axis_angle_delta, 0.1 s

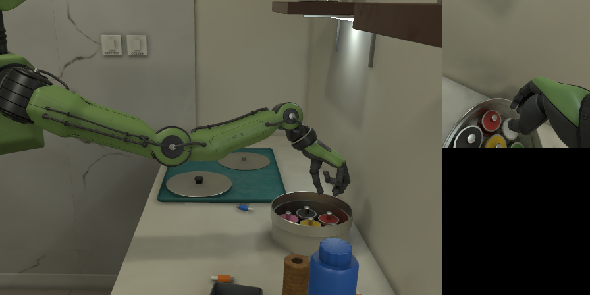R 681 -533 132, 4 -4 -100, 69 -72 5, 20, tips 15 29 125, 24 64 126, 6 64 125, -10 40 66. Base. Camera -165 -1216 585, 57 76 -31, 80 -59 1

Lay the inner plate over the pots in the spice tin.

position: 0.0 0.0 0.0; gripper: 2.0; thumb: 0.0 -0.1 0.0; index: 0.0 0.0 0.0; middle: 0.0 -0.1 0.0; ring: 0.0 0.0 0.0
base: 0.0 0.0 1.1
